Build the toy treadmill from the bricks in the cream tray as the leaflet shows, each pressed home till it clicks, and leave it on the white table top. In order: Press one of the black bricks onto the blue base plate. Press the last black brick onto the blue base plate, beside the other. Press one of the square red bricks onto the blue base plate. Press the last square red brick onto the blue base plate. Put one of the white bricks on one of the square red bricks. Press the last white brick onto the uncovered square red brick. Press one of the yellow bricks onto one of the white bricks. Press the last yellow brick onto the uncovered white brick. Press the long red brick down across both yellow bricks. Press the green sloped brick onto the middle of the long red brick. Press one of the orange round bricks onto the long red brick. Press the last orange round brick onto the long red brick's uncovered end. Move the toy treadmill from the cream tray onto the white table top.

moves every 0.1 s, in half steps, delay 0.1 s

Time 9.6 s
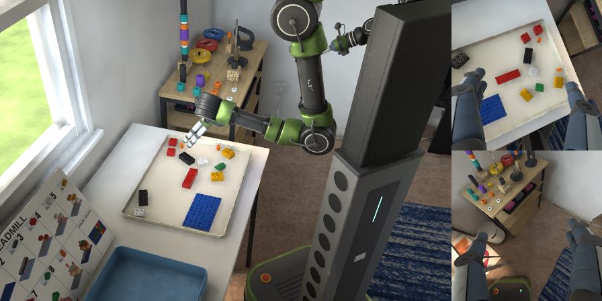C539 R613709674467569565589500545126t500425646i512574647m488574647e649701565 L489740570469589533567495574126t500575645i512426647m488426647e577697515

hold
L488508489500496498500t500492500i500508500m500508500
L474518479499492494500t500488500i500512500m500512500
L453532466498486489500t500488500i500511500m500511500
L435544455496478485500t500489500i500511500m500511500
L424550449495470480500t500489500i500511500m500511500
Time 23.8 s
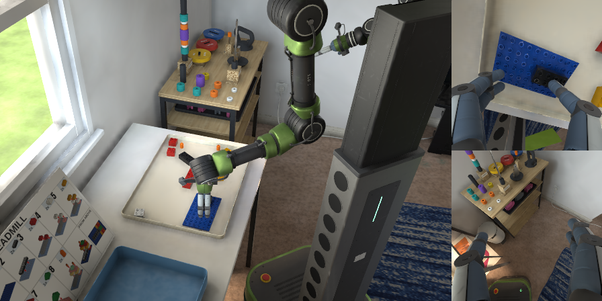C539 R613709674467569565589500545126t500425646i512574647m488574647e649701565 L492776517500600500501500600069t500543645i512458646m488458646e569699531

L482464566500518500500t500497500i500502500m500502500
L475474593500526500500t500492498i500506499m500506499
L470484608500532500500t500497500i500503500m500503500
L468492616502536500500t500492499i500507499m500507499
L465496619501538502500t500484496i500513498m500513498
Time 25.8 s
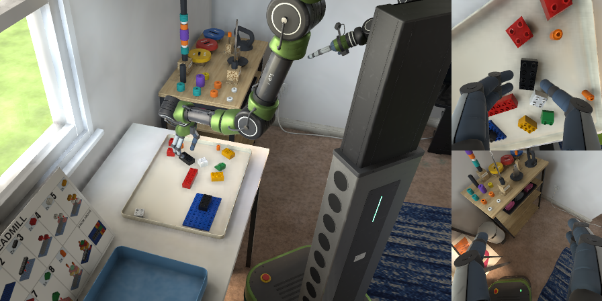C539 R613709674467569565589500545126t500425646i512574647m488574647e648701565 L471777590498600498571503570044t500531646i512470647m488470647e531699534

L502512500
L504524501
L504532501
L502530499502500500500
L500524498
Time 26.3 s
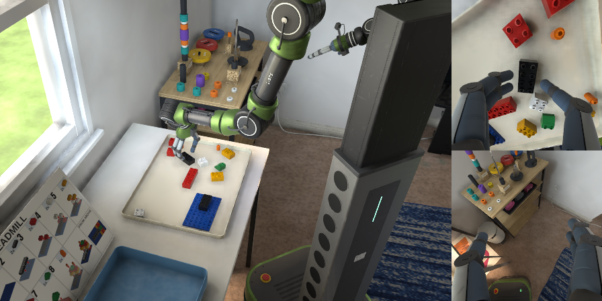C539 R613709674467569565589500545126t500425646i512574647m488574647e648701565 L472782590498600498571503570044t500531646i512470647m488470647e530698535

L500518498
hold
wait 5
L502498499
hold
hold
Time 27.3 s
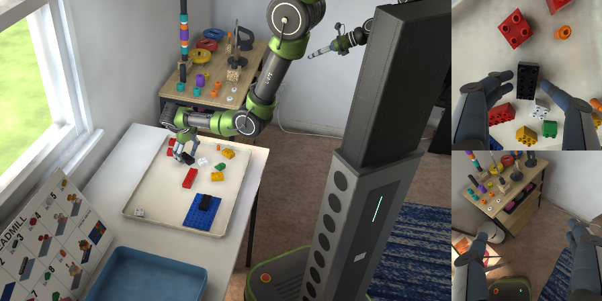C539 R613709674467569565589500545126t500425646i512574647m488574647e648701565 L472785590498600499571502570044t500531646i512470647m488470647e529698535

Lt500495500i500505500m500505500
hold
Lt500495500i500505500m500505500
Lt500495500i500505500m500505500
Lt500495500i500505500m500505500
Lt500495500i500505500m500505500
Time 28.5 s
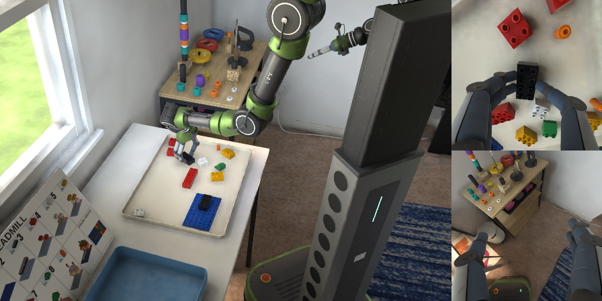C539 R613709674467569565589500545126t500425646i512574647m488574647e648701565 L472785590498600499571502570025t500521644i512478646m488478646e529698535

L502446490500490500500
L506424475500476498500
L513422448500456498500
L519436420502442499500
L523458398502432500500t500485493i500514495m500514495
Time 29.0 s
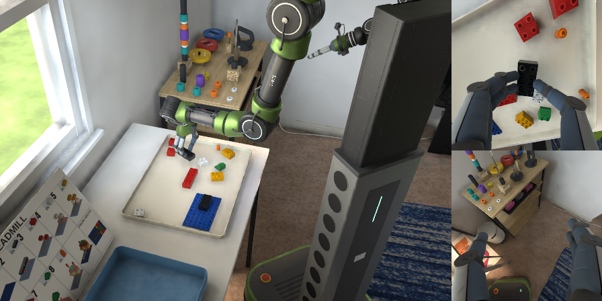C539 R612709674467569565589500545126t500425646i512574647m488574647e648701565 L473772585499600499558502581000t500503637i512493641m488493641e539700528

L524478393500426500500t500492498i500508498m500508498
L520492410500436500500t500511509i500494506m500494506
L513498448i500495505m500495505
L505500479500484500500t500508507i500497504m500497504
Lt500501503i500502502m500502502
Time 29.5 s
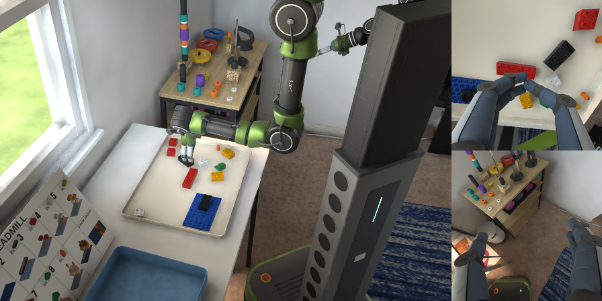C539 R613709674467569565589500545126t500425646i512574647m488574647e649701565 L477768567500600499519501598001t500509644i512491646m488491646e554701521

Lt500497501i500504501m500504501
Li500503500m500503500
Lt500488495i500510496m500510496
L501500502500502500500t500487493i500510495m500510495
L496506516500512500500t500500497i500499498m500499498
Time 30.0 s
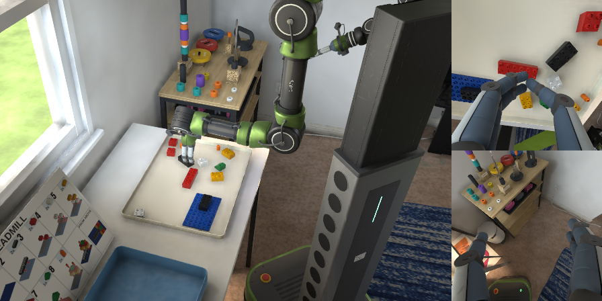C539 R613709674467569565589500545126t500425646i512574647m488574647e648701565 L477768567500600499518501598000t500504644i512496646m488496646e554701521

L492514531500522500500t500518501i500485500m500485500
L488518542500534500500t500525502i500479501m500479501
L487520546500542500500t500524503i500477502m500477502
L487520544500546502500t500514501i500484501m500484501
L490518543500546502500
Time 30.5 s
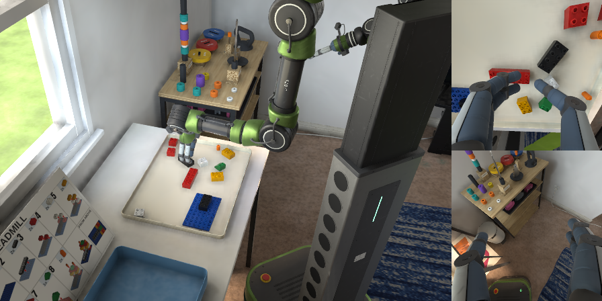C539 R612709674467569565589500545126t500425646i512574647m488574647e649701565 L474772574499600499538501592034t500527646i512476647m488476647e545701525

L492518543500546500500
L489518545500544500500
L489520547498540500500
L490518543500532500500
L493510527500520500500
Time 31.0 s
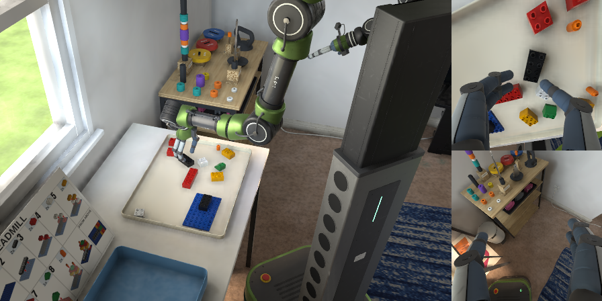C539 R613709674467569565589500545126t500425646i512574647m488574647e648701565 L472776585498600498566502575043t500531646i512470647m488470647e533699532

L497504512
hold
L502498499
hold
L502502499
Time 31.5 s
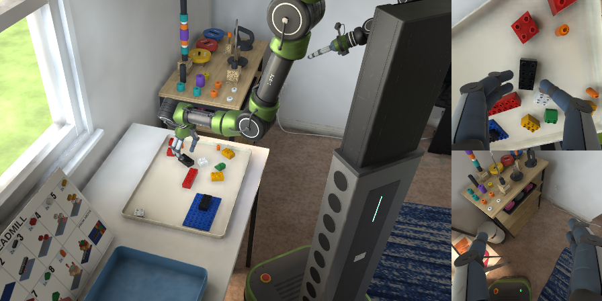C539 R613709674467569565589500545126t500425646i512574647m488574647e648701565 L471777587498600498571502570043t500531646i512470647m488470647e532699533

L500514498
L500526498
L500530498
L502530499
L502524499
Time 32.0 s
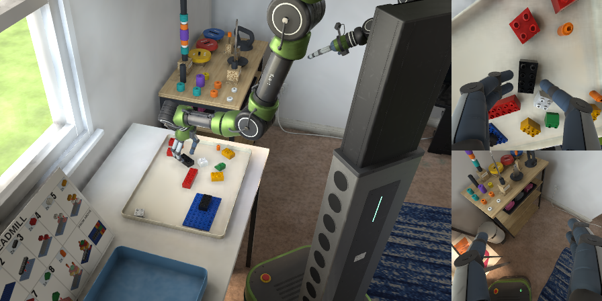C539 R612709674467569565589500545126t500425646i512574647m488574647e648701565 L471782587498600498571502570043t500531646i512470647m488470647e530699534

L502516499
hold
L500502498
hold
hold
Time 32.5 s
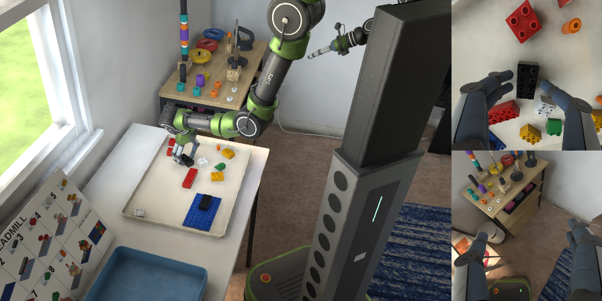C539 R613709674467569565589500545126t500425646i512574647m488574647e648701565 L471785587498600498571502571043t500531646i512470647m488470647e530698534

Lt500498500i500502500m500502500
Lt500495500i500505500m500505500
Lt500495500
Lt500495500i500505500m500505500
Lt500495500i500505500m500505500
Lt500495500i500505500m500505500
Lt500495500i500505500m500505500
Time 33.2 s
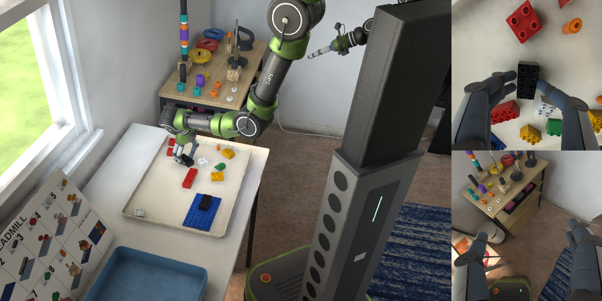C539 R613709674467569565589500545126t500425646i512574647m488574647e648701565 L471785587498600498571502571029t500524646i512477647m488477647e530698534

Lt500497499i500502499m500502499
Lt500487495i500510497m500510497
Lt500477490i500517494m500517494
Lt500473487i500521492m500521492
Li500522492m500522492
Lt500475489i500523491m500523491
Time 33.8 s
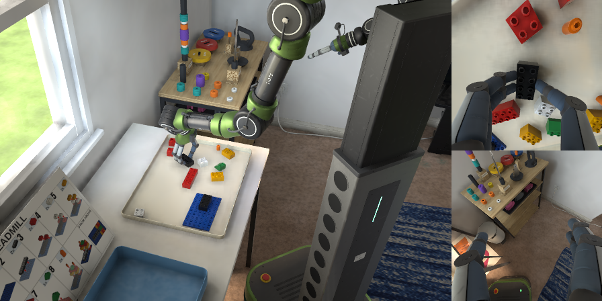C539 R612709674467569565589500545126t500425646i512574647m488574647e648701565 L471785587498600498571502571025t500520644i512478647m488478647e530698534

Lt500476489
hold
L502486499
L502468499
L503444488500488500500
L507424473500472500500
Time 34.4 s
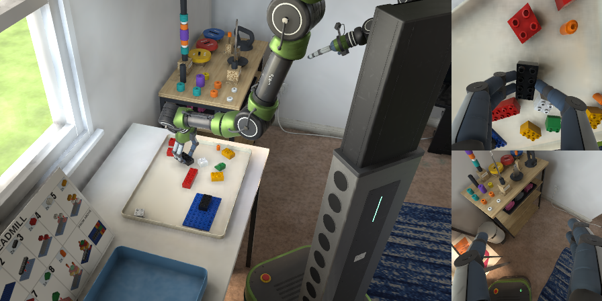C539 R612709674467569565589500545126t500425646i512574647m488574647e648701565 L471780587498600498570502572025t500520644i512478646m488478647e531699533

L513424446500452500500
L522438419500438500500
L524462403502430500500
L525480397502428500500
L524492401500426500500
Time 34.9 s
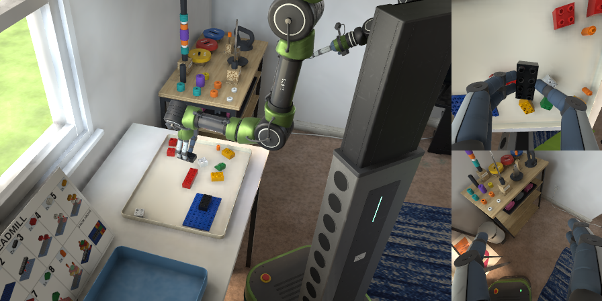C539 R613709674467569565589500545126t500425646i512574647m488574647e648701565 L475768570499600499532502595025t500520644i512478646m488478647e549701523

L523498407500426500500
L520500410500426500500
L519500412500426500500
L521498413498426500500
L521498413498426500500
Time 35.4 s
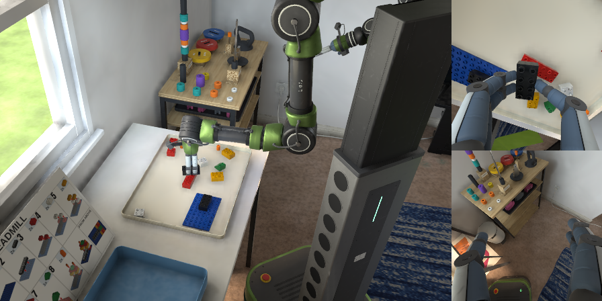C539 R613709674467569565589500545126t500425646i512574647m488574647e648701565 L479768551501600499476501597025t500520644i512478646m488478646e567699520

L521500413498428500500
L520500410500428500500
L520500408498428500500
L521500404498426500500t500477490
L523508398498426500500
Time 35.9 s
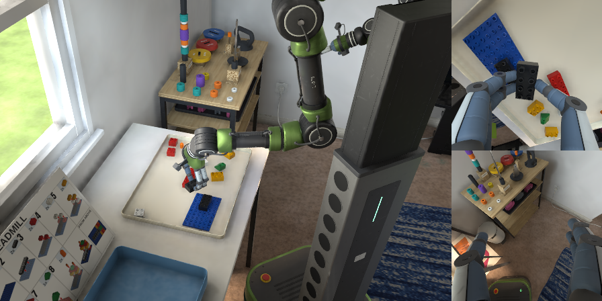C539 R613709674467569565589500545126t500425646i512574647m488574647e649701565 L484768531502600499428502570025t500520644i512478646m488478646e579696525

L523518395498426500500
L523536405496436499500
L518552426496448499500
L511556453496464499500
L504550476498478500500
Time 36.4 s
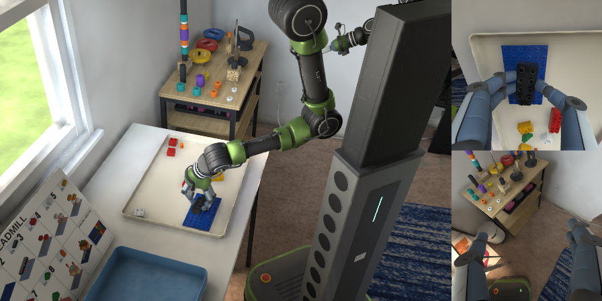C539 R613709674467569565589500545126t500425646i512574647m488574647e649701565 L488776513503600500405503530025t500520644i512478646m488478646e581695534

L502534490
hold
hold
hold
L500502502499500498500
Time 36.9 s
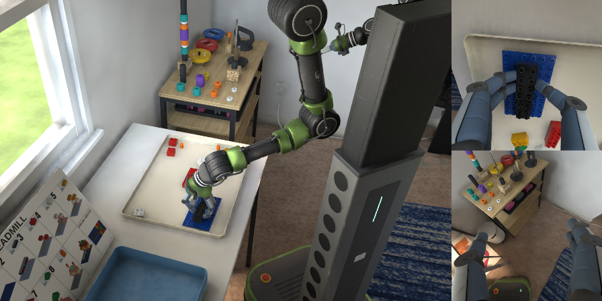C539 R613709674467569565589500545126t500425646i512574647m488574647e649701565 L488780512503600499404503526025t500520644i512478646m488478646e580695533

L499506504497500495500
L499508504495500495500
L499510504
L501510502499500498500
L502510500
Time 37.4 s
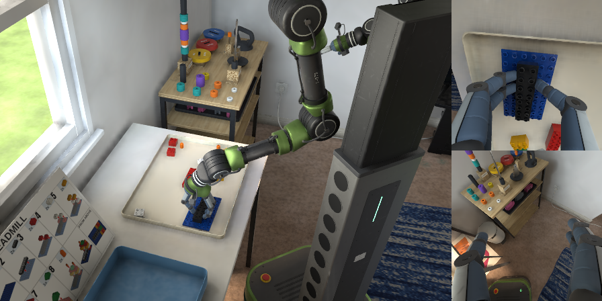C539 R613709674467569565589500545126t500425646i512574647m488574647e649701565 L488782513506600497404507526025t500520644i512478646m488478646e580696531

L502510499
L500512498
L500518498
L500522498
L500526498
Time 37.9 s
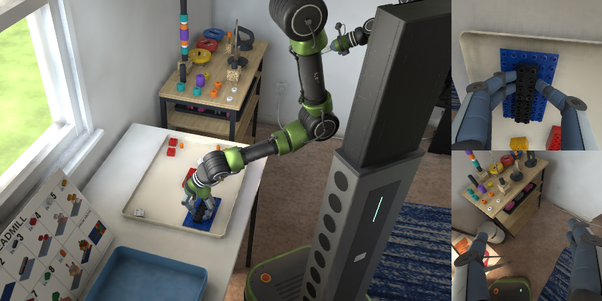C539 R613709674467569565589500545126t500425646i512574647m488574647e649701565 L488783513506600497404506526025t500520644i512478646m488478646e579696531

L500528500t500475489i500522492m500522492
hold
L502522499
L502512499
L502502499
L502500499
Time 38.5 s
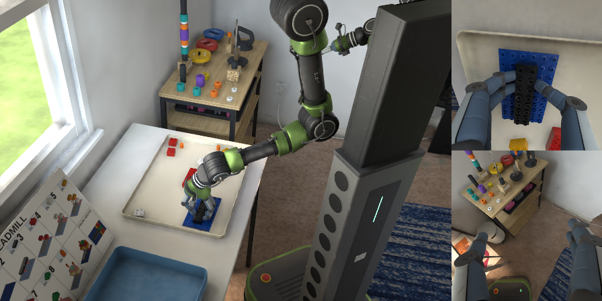C539 R613710674467569565589500545126t500425646i512574647m488574647e649701565 L488784513506600497404507526025t500519643i512477646m488477646e579696531

hold
L502502499
hold
hold
Lt500482493i500517495m500517495
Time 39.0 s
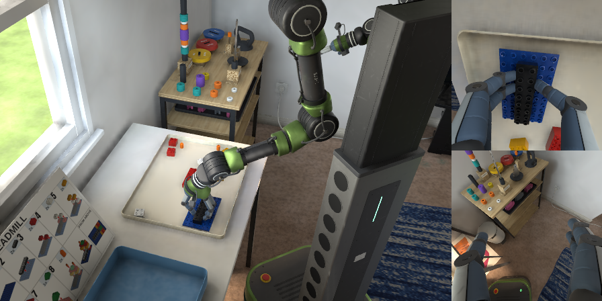C539 R613709674467569565589500545126t500425646i512574647m488574647e648701565 L488784513506600497404507526027t500520644i512477647m488477647e579696531

Lt500494498i500506499m500506499
Lt500501500i500499500m500499500
Lt500502500i500498500m500498500
Lt500503500i500497500m500497500
Li500497500m500497500
Lt500503500
Lm500499500
L502498499
L502480499t500502501
L505462497501500502500t500502501
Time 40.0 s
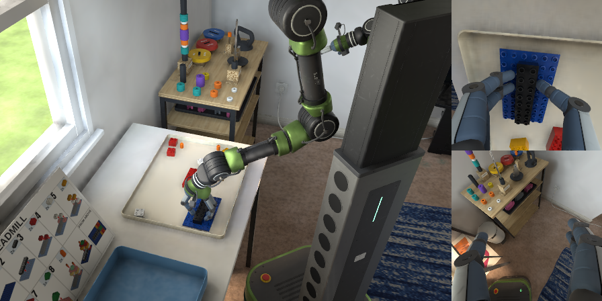C539 R613709674467569565589500545126t500425646i512574647m488574647e649701565 L488783513506600497404507526035t500524644i512472647m488473647e579696531

L522456493503500505500
L540466487504500509500t500502501
L542490488504500509500t500502501
L531510491502500509500t500503501
L516524494
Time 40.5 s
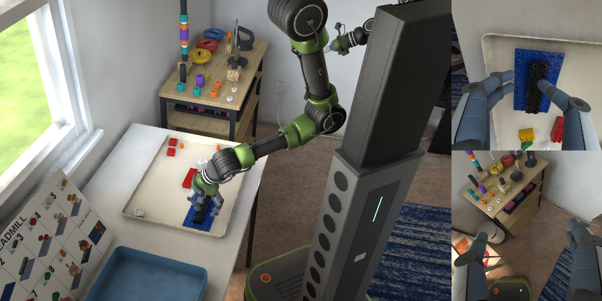C539 R613709674467569565589500545126t500425646i512574647m488574647e649701565 L494778511501600499403501526038t500527645i512472647m488473647e585693538

L507528496
L501528496
L500526498
L502526499t500503501
L505522497t500504502
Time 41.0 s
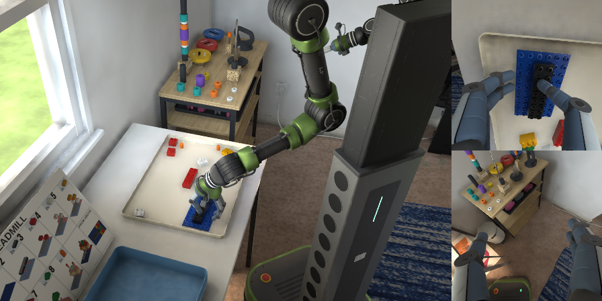C539 R613710674467569565589500545126t500425646i512574647m488574647e649701565 L495780511498600500404498526036t500526643i512472647m488473647e585692539

L505512497t500505503
L502498499t500505503
L502486499t500505503
L500478498
L500478498
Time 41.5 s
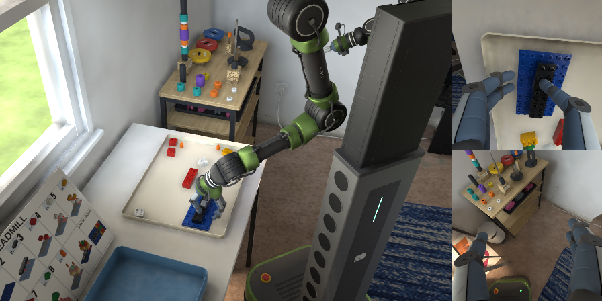C539 R612709674467569565589500545126t500425646i512574647m488574647e648701565 L495779511499600500403499526041t500531647i512472647m488473647e586692540

Lt500499500
Lt500498499
hold
hold
hold
hold
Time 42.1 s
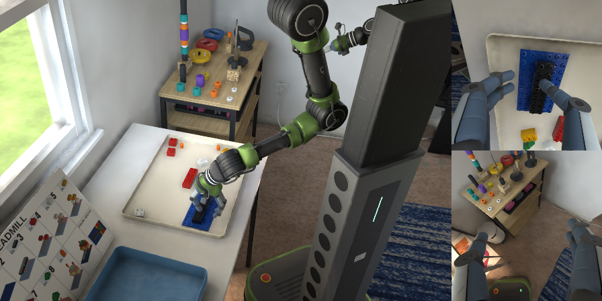C539 R613709674467569565589500545126t500425646i512574647m488574647e648701565 L495777511500600499403500526039t500529646i512472647m488473647e586692539

L499502498
hold
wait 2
L493486504502504500500t500502500i500498500m500498500
L485470513500508500500
L466462537500516500500m500498500
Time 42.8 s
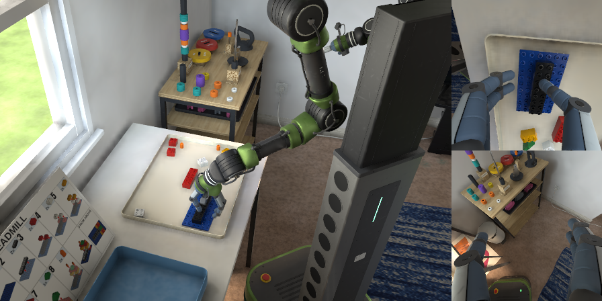C539 R613709674467569565589500545126t500425646i512574647m488574647e649701565 L494776511500600500404500527041t500530646i512472647m488472647e586692539

L452462562500522500500
L440474586500530500500
L437484600500536500500
L435494608500542500500
L439498609502544500500
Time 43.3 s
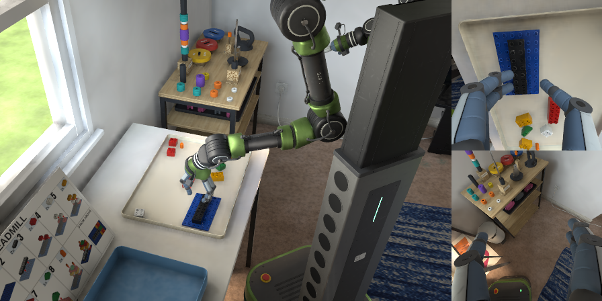C539 R613709674467569565589500545126t500425646i512574647m488574647e649701565 L483770527500600498411501546043t500531646i512471647m488471647e581696524

L444500606502546500500
L448500603502546499500
L453498600500546498500
L458498597500546500500
L461498591500546500500
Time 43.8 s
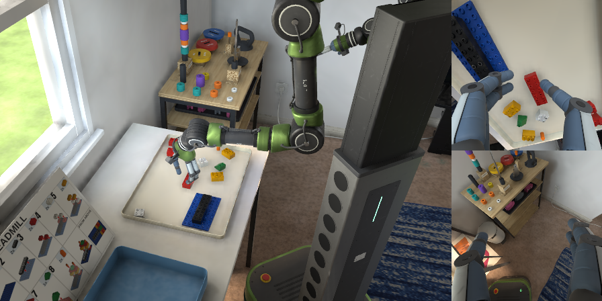C539 R613709674467569565589500545126t500425646i512574647m488574647e648701565 L471770550500600498432502574043t500531646i512471647m488471647e564700519

L464500590502546500500
L466498589502544499500
L468498589502544499500
L469498587500546500500
L471498588500546500500
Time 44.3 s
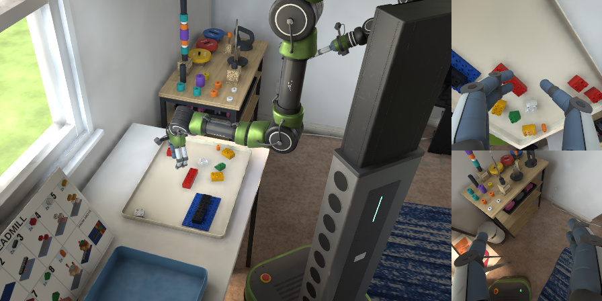C539 R613709674467569565589500545126t500425646i512574647m488574647e649701565 L463770570500600498461502592043t500531646i512471647m488471647e547701524

L472498590500546500500
L471500594500544498500
L470508598500544498500
L473518594500540498500
L481532571500532500500
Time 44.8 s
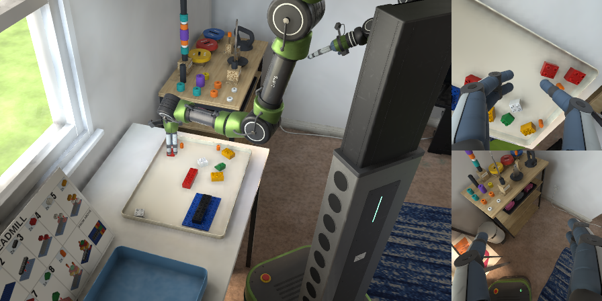C539 R613709674467569565589500545126t500425646i512574647m488574647e648701565 L456771591500600497495503600043t500531646i512471647m488471647e530698534

L492540543500522500500
L500530518502512500500
L501514504
hold
hold
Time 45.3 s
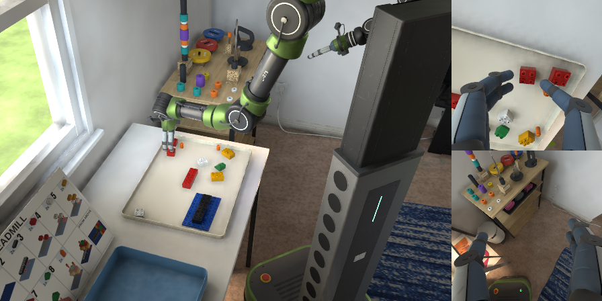C539 R612709674467569565589500545126t500425646i512574647m488574647e648701565 L455777599500600497508503600043t500531646i512471647m488471647e524696539

L502498500500500500500
L502502500
L502512500
L504524501
L504530499
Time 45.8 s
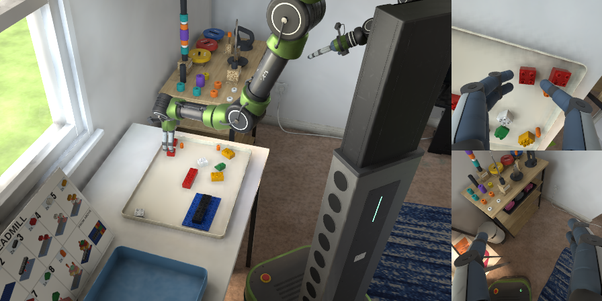C539 R612709674467569565589500545126t500425646i512574647m488574647e648701565 L455779599500600497508503600043t500531646i512471647m488471647e523696539

L502528499
L500524498
L500518498
L502510499
hold
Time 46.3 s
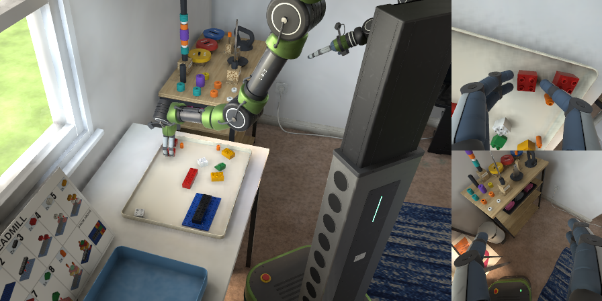C539 R612709674467569565589500545126t500425646i512574647m488574647e648701565 L455784599500600497508503600043t500531646i512471647m488471647e521695540

hold
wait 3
L504498499
hold
hold
hold
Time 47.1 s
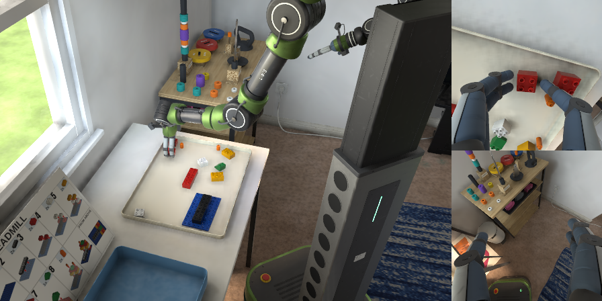C539 R612709674467569565589500545126t500425646i512574647m488574647e648701565 L455785599500600497508503600043t500531646i512471647m488471647e522695540

Lt500495500i500505500m500504500
Lm500505500
L500498500t500494500i500505500m500505500
Lt500494500i500505500m500505500
Lt500494500i500505500m500505500
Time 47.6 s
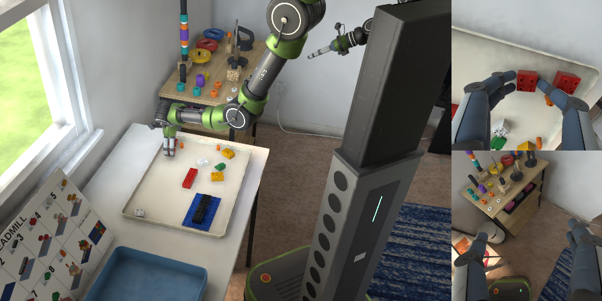C539 R612709674467569565589500545126t500425646i512574647m488574647e648701565 L455785600500600497508503600032t500525646i512476647m488476647e521695540

Lt500494500i500505500m500505500
Lt500495498i500504499m500504499
Lt500485494i500512496m500511496
Lt500476489i500519493m500519493
Lt500473487i500522491m500522491
L502494499i500522491
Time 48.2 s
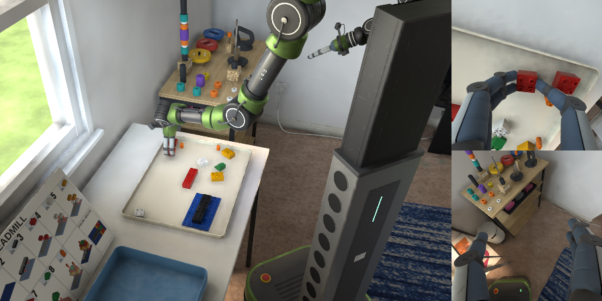C539 R612709674467569565589500545126t500425646i512574647m488574647e648701565 L455785600500600497508503600026t500521645i512478647m488478647e521695540

L502480499i500523491
L503464495
L509450473
L513446446500502500500
L523458415500504500500
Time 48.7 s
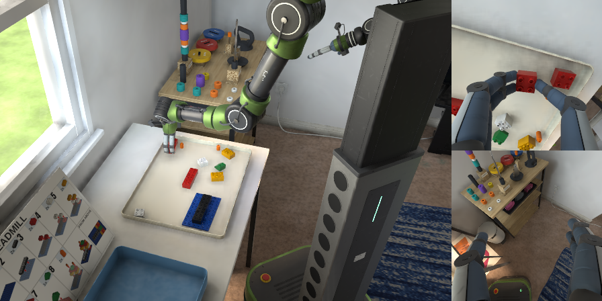C539 R612709674467569565589500545126t500425646i512574647m488574647e648701565 L456778597499600497508503600025t500520644i512478647m488478646e526697537

L528472394500506500500
L533488380500506500500
L532494376498508500500
L532498376498508500500
L532500378498508500500
